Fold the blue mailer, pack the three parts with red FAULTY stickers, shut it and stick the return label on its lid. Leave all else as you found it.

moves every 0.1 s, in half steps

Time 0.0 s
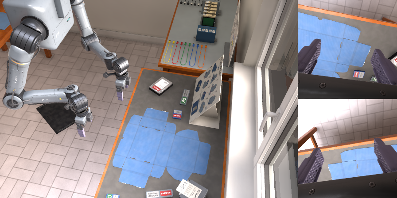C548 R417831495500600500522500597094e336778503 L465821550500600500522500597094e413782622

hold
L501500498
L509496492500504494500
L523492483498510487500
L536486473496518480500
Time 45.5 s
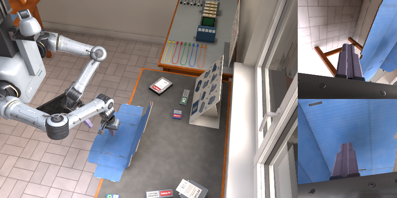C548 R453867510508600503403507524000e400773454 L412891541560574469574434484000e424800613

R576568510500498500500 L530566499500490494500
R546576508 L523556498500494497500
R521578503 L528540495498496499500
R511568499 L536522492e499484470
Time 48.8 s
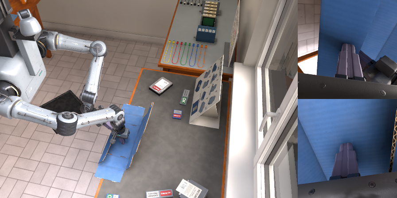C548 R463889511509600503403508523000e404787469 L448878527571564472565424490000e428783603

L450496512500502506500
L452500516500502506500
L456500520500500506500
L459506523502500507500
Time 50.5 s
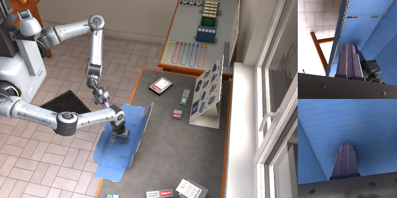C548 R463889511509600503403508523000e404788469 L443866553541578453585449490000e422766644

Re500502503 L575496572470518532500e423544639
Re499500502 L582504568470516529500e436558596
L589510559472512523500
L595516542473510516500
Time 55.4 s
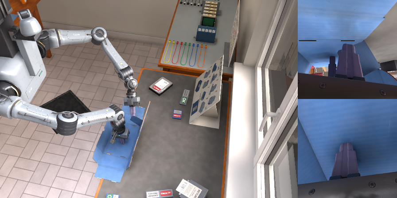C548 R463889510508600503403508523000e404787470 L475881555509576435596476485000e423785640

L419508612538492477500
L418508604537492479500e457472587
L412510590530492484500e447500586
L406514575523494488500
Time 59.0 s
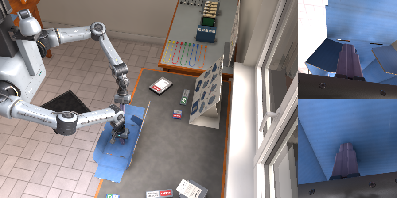C548 R463889510509600503403508523000e404787470 L461874559497587451597490477000e423779643

L509418569505506494540e478442553
L500442558510512485540e480448541
L491472550518520473540
L484498547526528464540
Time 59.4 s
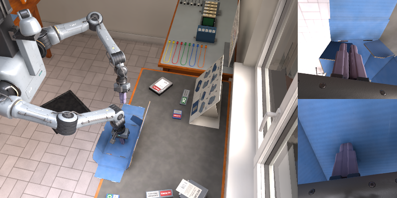C548 R463889510508600503403508523000e404787470 L461864571506592460591479465013e418767653

L478510541530532459540
L479512540529532457540
L478514541529532457500e487504521
L479512540529532457500e489510519
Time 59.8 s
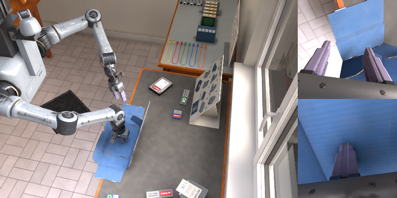C548 R463889510508600503403508523000e404787470 L457867580529593477569463438060e416765657

L480514538529532457500e486520522
L481516537531534455500e486528522
L484522534531534455500e482544527
L490526531527532457500e469558539
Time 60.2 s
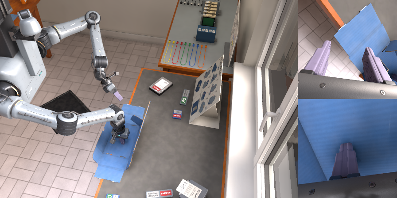C548 R463889510509600503403508523000e404787470 L454870587554583486536462415060e412771662

L492528525524526463500e470556538
L495526522520522470500e472540529
L498526514518520473500e477536520
L500526516516520472500e487532510
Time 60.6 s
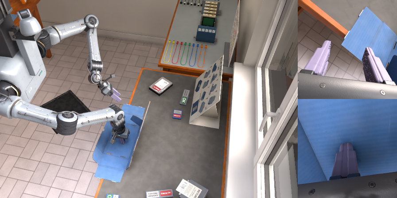C548 R463889510509600503403508523000e404787470 L453876591570571487513470405060e406781668

L500528513515518473500e501530493
L502528513514518475500e514532478
L505532512515520473500e516544469
L504538514519522469500e513566461
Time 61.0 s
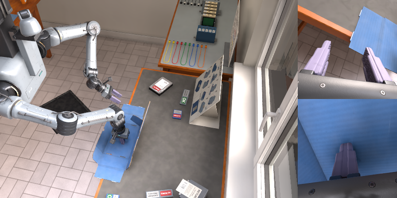C548 R463889510508600503403508523000e404787470 L454883593580558485494481402060e408789665

L504542514522524466500e500582463
L504548511520524467500e487584473
L503554508516520472500e476582479
L511552502511514481500e473568485
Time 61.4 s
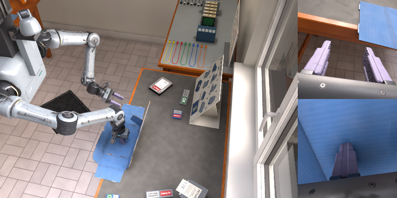C548 R463889510509600503403508523000e404787470 L455894595588542478477498403060e406806659

L521542497e480544493
L532524493e487522497
L540508490e492510501
L534490495e491500511
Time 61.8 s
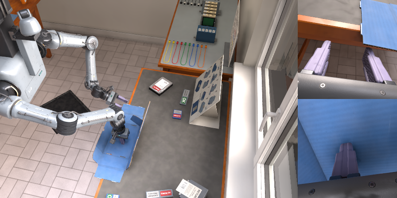C548 R463889510509600503403508523000e404787470 L464898593589540478476500403060e402812658

L514470502e485490527
L500454503499502502500e479482540
L497446500496504502500e482472540
L498438490490506502500
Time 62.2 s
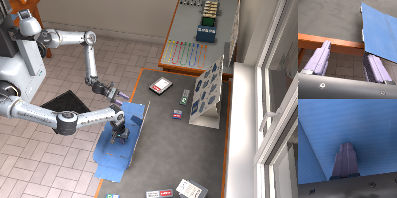C548 R463889510509600503403508523000e404787470 L465887593588541475474498404060e398808665

L496432480487508502500
L494432471486508504500
L493436459485510505500
L491442450485510505500
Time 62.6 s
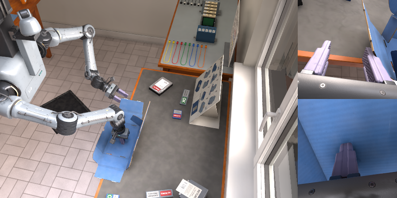C548 R463889510509600503403508523000e404787470 L463873585584541465467487406060e397800671

L487448441483510504500
L487450436485510508500e515478497
L489450436490510515500
L492450435494508516500
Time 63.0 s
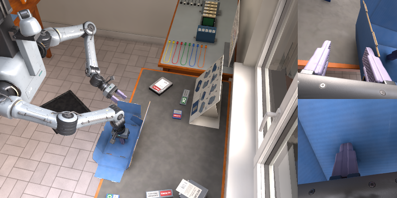C548 R463889510509600503403508523000e404787470 L461862571578543455462475411060e400795671

L495456435497506516500
L494470437501504514500
L489484443506502511500
L490500475505502510500
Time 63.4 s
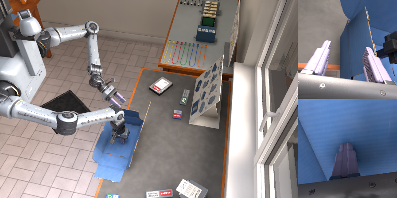C548 R463889510509600503403508523000e404787470 L460856558573551454462474411060e406792666

L500510531495504506500e482484524
L507532577489506504500
L503558598488508505500
L505580599485510508500
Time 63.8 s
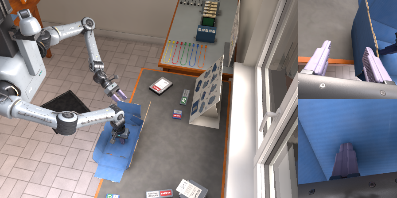C548 R463889510509600503403508523000e404787470 L462865574568550447460465415060e398790674

L514594597482512511500
L513580574487510510500
L505540534493506505500
hold
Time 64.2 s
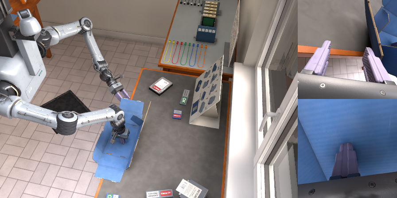C548 R463889510509600503403508523000e404787470 L464877586562548438457456422060e393792678

hold
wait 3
L497500500
hold
L497500500
